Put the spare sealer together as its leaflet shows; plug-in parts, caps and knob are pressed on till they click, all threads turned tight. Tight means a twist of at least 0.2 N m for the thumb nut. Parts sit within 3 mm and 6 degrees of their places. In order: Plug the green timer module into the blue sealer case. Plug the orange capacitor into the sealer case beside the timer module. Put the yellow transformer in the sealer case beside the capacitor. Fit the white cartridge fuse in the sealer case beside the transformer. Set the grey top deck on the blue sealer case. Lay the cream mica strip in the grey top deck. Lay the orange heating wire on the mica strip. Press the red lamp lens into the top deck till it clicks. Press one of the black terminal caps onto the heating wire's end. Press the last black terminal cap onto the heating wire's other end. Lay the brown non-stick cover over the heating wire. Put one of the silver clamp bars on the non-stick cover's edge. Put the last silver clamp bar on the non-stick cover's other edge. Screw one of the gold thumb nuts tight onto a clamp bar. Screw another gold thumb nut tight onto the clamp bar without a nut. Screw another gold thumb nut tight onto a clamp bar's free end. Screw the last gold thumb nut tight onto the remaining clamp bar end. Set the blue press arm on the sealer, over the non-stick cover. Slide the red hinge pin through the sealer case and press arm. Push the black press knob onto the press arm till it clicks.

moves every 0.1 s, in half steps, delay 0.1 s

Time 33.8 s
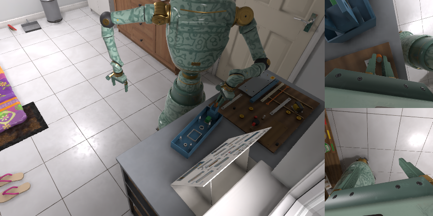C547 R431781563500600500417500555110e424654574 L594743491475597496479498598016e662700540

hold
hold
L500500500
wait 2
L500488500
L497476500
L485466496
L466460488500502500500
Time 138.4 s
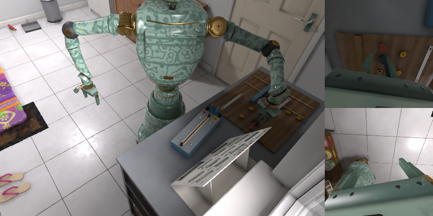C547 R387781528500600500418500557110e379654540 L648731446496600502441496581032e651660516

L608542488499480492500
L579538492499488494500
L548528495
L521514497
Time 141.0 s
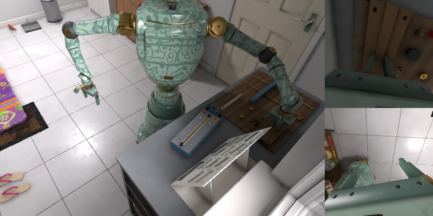C547 R387781528500600500418500557110e379654540 L663737444501600500434501575023e649664513

L421418518
L401428530502496501500
L387442537503494503500
L377454533502494504500
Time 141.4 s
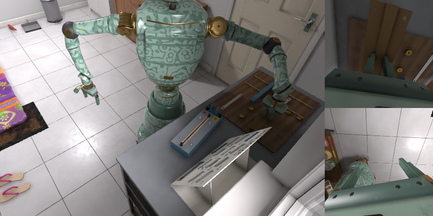C547 R387781528500600500418500557110e379654540 L643722449502600500431501573023e653654520

L372464524502494504500
L370476510502494501500
L369484499502494501500
L366490483502494501500
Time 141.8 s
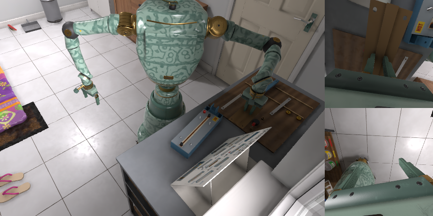C547 R387781528500600500418500557110e379654540 L616716452501600500428500569023e651658514

L368498472502492501500
L373508463500492500500
L377514458499494502500
L377518458499494502500
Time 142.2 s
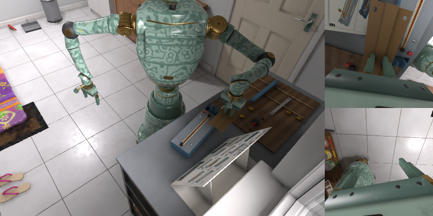C547 R387781528500600500418500557110e379654540 L588717444501600501424500565023e638669494

L378524462499494502500
L382534470499496502500
L391540478e414542453
L419538485
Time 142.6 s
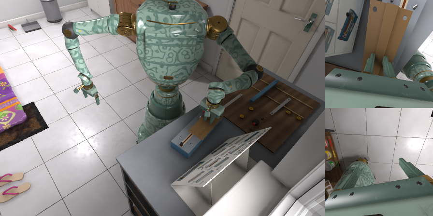C547 R387781528500600500418500557110e379654540 L562724437501600501423500563023e620676479

L450532492
L478520498
hold
L503502500
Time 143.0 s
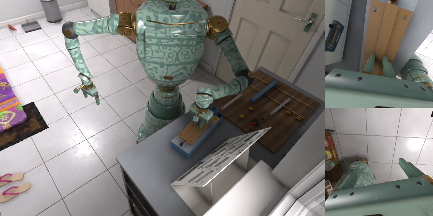C547 R387781528500600500418500557110e379654540 L556729436500600501423500563023e614679477

hold
L500500500500498500500
hold
hold
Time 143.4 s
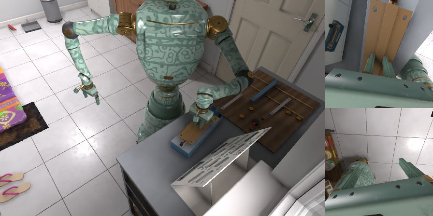C547 R387781528500600500418500557110e379654540 L556729436500600501422500563023e614680477

L502506501502502501500
L503512500
L503512500
L502508501
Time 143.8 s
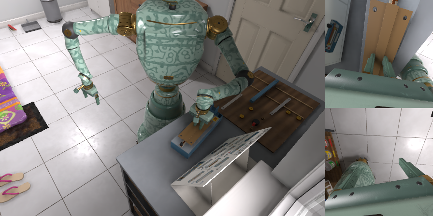C547 R387781528500600500418500557110e379654540 L556731436500600502423499563023e614681478

L500508503
L499510502
L500514500
L500516500
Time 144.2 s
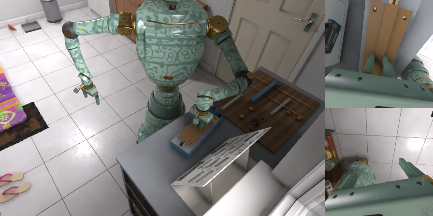C547 R387781528500600500418500557110e379654540 L556733436500600502423499563023e613682479

L500510500
L502504501
hold
hold
L500500500500500500510
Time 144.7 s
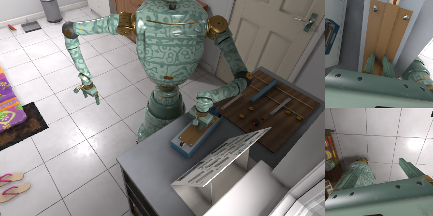C547 R387781528500600500418500557110e379654540 L556735436500600502423499563023e613683479

hold
hold
hold
L500496503
L500486503
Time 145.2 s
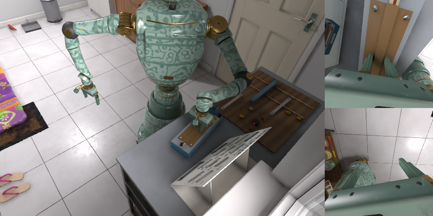C547 R387781528500600500418500557110e379654540 L556735436500600502423499563033e613682479

L500468500
L501448498
L500432500500500500494
L502422501
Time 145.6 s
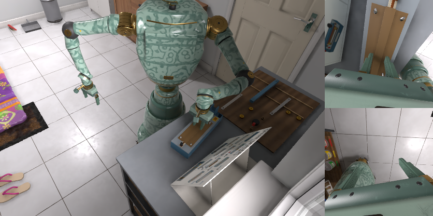C547 R387781528500600500418500557110e379654540 L556726436500600501423499563033e615676476

L502432501
L500454500e502474488
L500476500
hold
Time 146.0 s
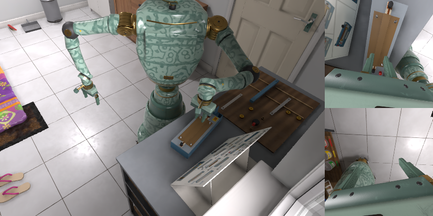C547 R387781528500600500418500557110e379654540 L556714436500600501423499563027e616670474

hold
hold
B499502504
B495508518
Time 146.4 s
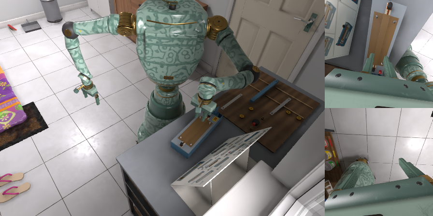C547 R387781528500600500418500557110e380654539 L556713436500600502422499563027e617670474

B489515536
B483522551
B481525559
B481525559
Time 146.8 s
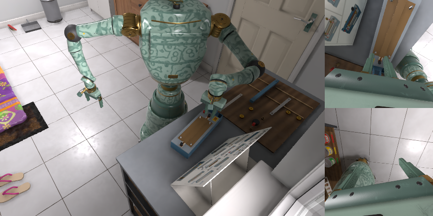C547 R398781518500600500411500546110e391654527 L577714447500600502415499553027e635670495

B483522552
B487517539
B493510523
hold
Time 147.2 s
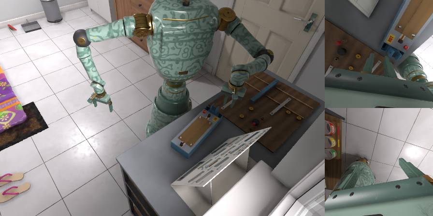C547 R412781509500600500406500534110e402654517 L600713463500600501409499541027e648670515

hold
hold
hold
hold
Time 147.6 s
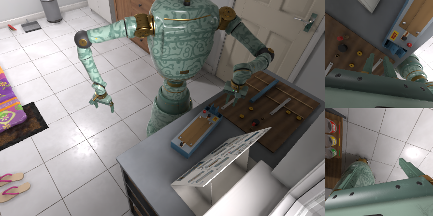C547 R413781508500600500406500533110e402654517 L600714463500600502409499541027e648670515

hold
L499498502
L505488512
L515482526500502500500
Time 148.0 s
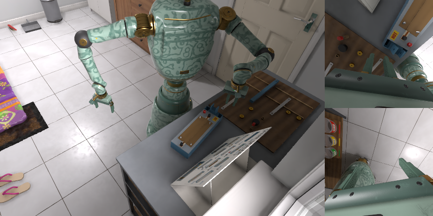C547 R413781508500600500406500533110e402654517 L600713464500600502409499541027e649669516

L532494552500510500500
L546514577500518500500
L555534594500524500500
L560548601502530501500
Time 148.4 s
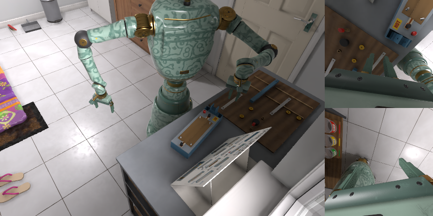C547 R413781508500600500406500533110e402654517 L608714476500600501413499549027e659670530

L560560601503534500500
L556566595501532498500e533514618
L551572589501528498500
L544572575500522500500
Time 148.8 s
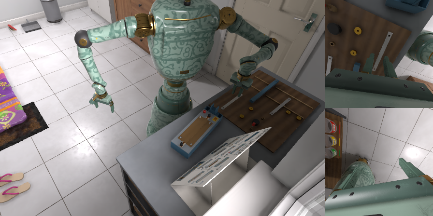C547 R413781508500600500406500533110e402654517 L620727497500600501427499568027e666672555

L531560551500514500500
L517544527
L507526511
hold
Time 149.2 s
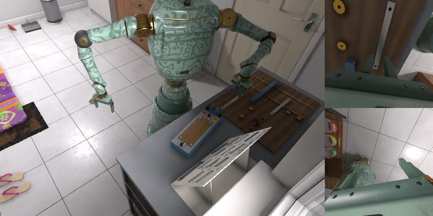C547 R413781508500600500406500533110e402654517 L625739507500600501433499574027e667671564

hold
hold
hold
L500510500
L500524500
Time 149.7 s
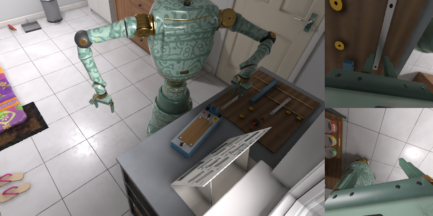C547 R413781508500600500406500533110e402654517 L626739507500600501433499574027e667672564

L500530500
L500530500
L499520502
L500512500
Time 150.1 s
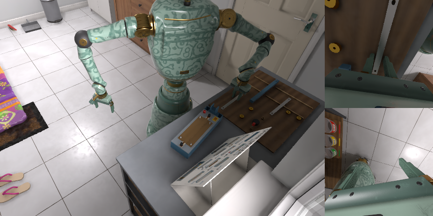C547 R413781508500600500406500533110e402654517 L626746507500600502433499574027e666675564

L500506500
hold
hold
L499500502500500500473
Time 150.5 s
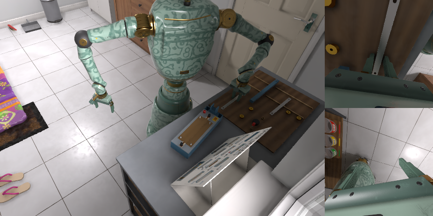C547 R413781508500600500406500533110e402654517 L626747507500600501433499574027e666675564

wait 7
L502500501
hold
hold
L502488501
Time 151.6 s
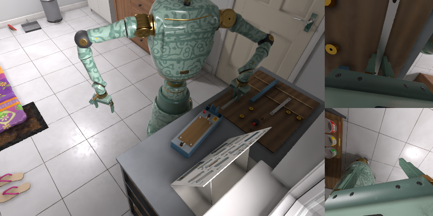C547 R413781508500600500406500533110e402654517 L626747507500600501433499574017e666675564

L499474502
L488454495
L473436488
L455418473500498500500
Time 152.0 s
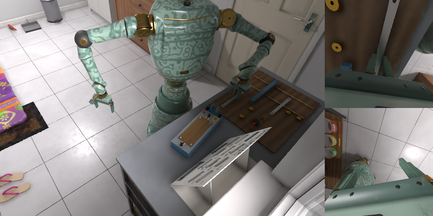C547 R413781508500600500406500533110e402654517 L623738506500600501433499574017e667673562

L439408458502496501500
L427410440502496501500
L422422425500494500500
L423446411500494500500
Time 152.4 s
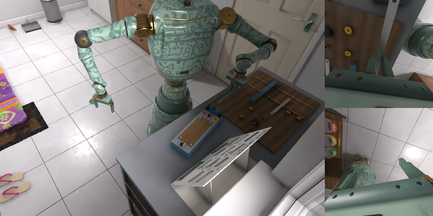C547 R413781508500600500406500533110e402654517 L609720494500600502430499572017e662673540

L423464398499494502500
L424482394499492502500e426504392
L426494392497492500500e417510406
L426504392497494500500e411512416
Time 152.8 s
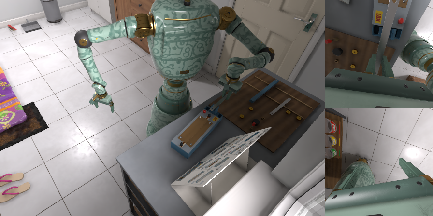C547 R413781508500600500406500533110e402654517 L593715471500600503426499568017e647673516

L423512392497494500500e402512424
L423518395496492502500e394512436
L423526398496494502500e387514446
L428538407496496502500
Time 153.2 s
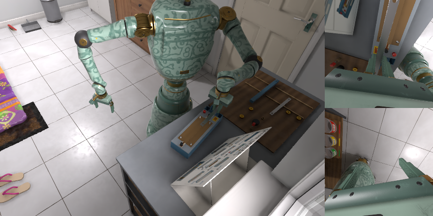C547 R413781508500600500406500533110e402654517 L576719448500600503423498564017e623675500

L434548417497496500500
L452544442
L470536465
L487520484
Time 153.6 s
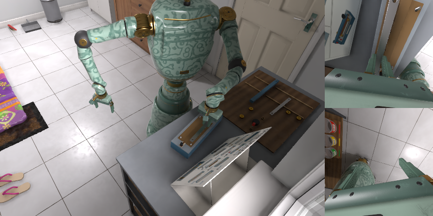C547 R412781508500600500406500533110e402654517 L565728435501600502422499563017e604675495

L498510496
hold
hold
hold
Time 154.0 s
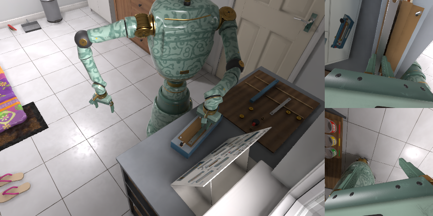C547 R413781508500600500406500533110e402654517 L565729434500600501422499563017e603675495

L502506501499500502500
L502510501
L502510501
L500508500
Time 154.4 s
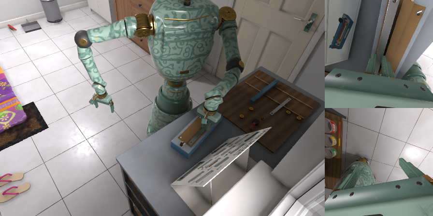C547 R413781508500600500406500533110e402654517 L565731434500600501422499563017e603676495

L500508500
L500510500
L502512501
L502512501
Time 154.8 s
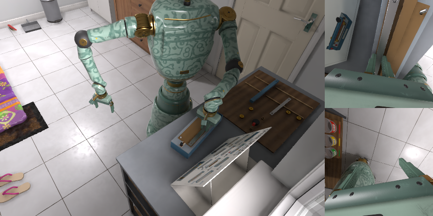C547 R413781508500600500406500533110e402654517 L565734434500600501422499563017e603677496

L503508500
L500502500
hold
hold
L500502500499500502510
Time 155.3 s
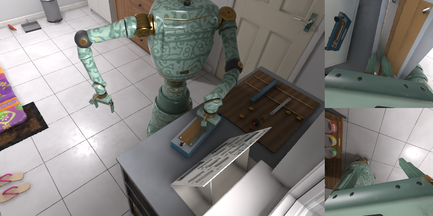C547 R413781508500600500406500533110e402654517 L565735434500600501422499563017e602677496

L500502500499500502504
hold
hold
L499496502
L500486503
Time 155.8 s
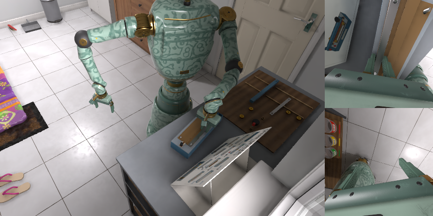C547 R413781508500600500406500533110e402654517 L565735434499600501422499563021e603678496

L512476505
L527468512
L552468522500490500500
L580476535501472498500
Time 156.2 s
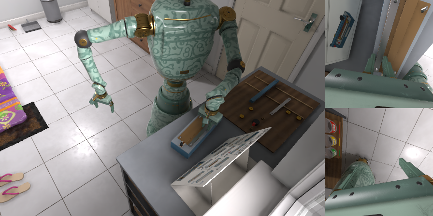C547 R413781508500600500406500533110e402654517 L569729436499600500422499562021e611677497

L597482543501454498500
L598488544503444500500
L595492542503438500500
L589496540503436497500
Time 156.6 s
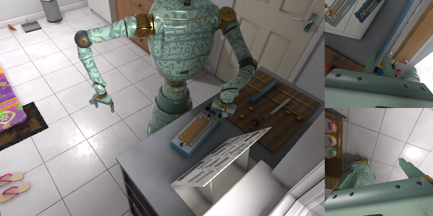C547 R413781508500600500406500533110e402654517 L589726445500600500405500532021e631678506

L585498539503434497500
L582498536501436498500
L579500534501436498500
L574500533501434498500
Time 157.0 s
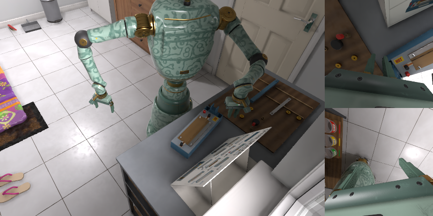C547 R413781508500600500406500533110e402654517 L607725453502600501401502484021e645675515

L571500533501434498506
L570500532501438498500e538492542
L570502532500438497500
L568502530500438497500
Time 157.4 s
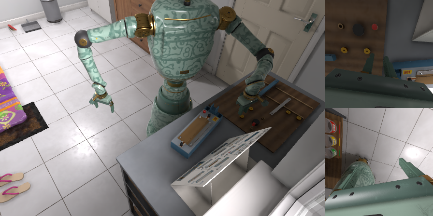C547 R413781508500600500406500533110e402654517 L623726460502600503421503439027e654673524

L568504530500436497500
L568504530500436497500
L570504532498436496500
L573504531498436496500
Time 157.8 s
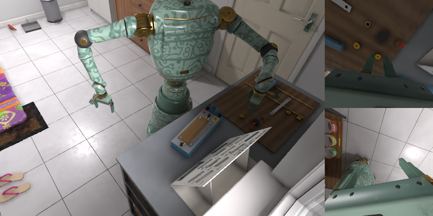C547 R413781508500600500406500533110e402654517 L637726466504600503458505409027e661669534

L574504533498436496500
L579506534498436496500
L580508535497436497500
L583510537497436497500
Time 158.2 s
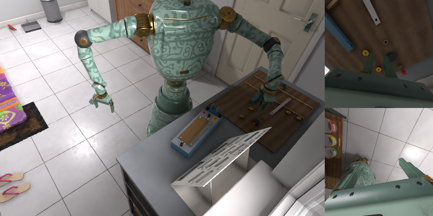C547 R413781508500600500406500533110e402654517 L654728473505600504505504400027e666666543

L591512541498438496500
L597514543498438496500
L599520543498446496500
L601524544497460497500
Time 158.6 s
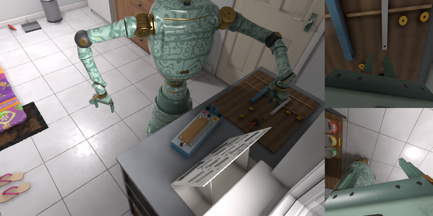C547 R413781508500600500406500533110e402654517 L674731482506600505550502414027e669663551

L583528537498476499500
L556530526
L528524513
L510512503
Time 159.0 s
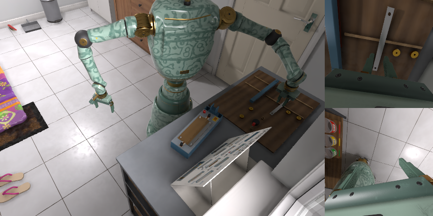C547 R413781508500600500406500533110e402654517 L689737489505600505563501423027e669664554

hold
hold
hold
L499510502498500499500
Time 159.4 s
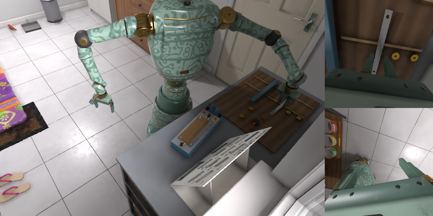C547 R413781508500600500406500533110e402654517 L690738489506600505563500422027e669664554

L497522503
L499530502
L500528500501498498500
L500522500
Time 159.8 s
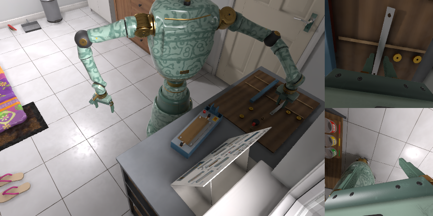C547 R413781508500600500406500533110e402654517 L690743490507600505563500422027e668666553

L500512500
hold
hold
L500500500500500500473
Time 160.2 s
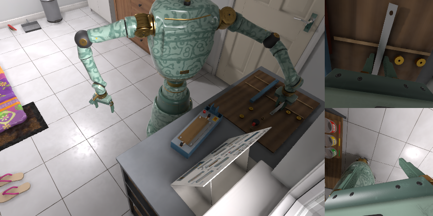C547 R413781508500600500406500533110e402654517 L690745490507600505564500423027e668667553

hold
hold
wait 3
L500488500
L497476500
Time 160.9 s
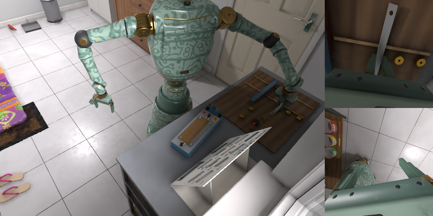C547 R413781508500600500406500533110e402654517 L690745490507600505564500423017e668667553

L481464495
L459458487500504500500
L427454476502522501500
L400454467502540504500
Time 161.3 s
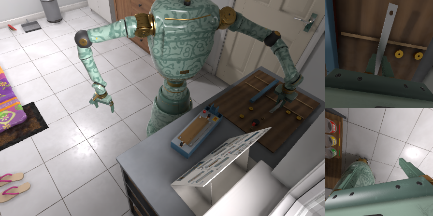C547 R413781508500600500406500533110e402654517 L683737488507600505561499421017e669664554

L390460464502552504500
L391468462503560505500
L397474465505564504500
L400476467505566504500
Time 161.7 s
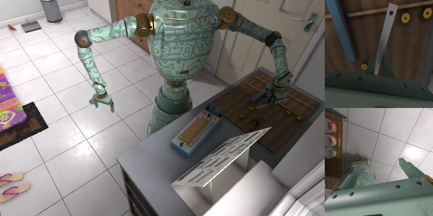C547 R413781508500600500406500533110e402654517 L660729479506600504525502403017e667665547

L409478469502564504500
L412480472502564504500
L415482471503564503500
L418484471503564503500
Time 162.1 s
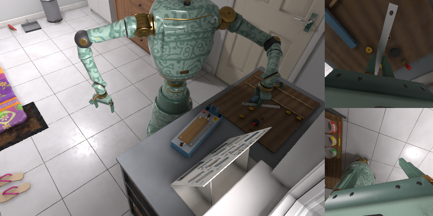C547 R413781508500600500406500533110e402654517 L641725473505600503476504403017e663668537

L418484471502566504500
L418486474502564504500
L418486474502564504500e464518450
L421488474500562503500
